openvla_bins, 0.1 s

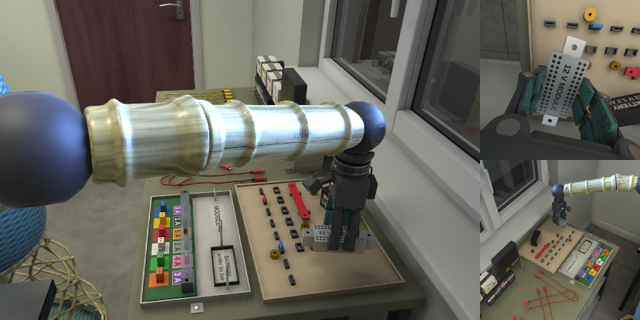R 196 142 765, -1 85 52, 7 -52 85, 51. Base. Camera 620, 0 -86 -51

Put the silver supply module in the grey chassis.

114 120 134 127 144 138 93 128 128 128
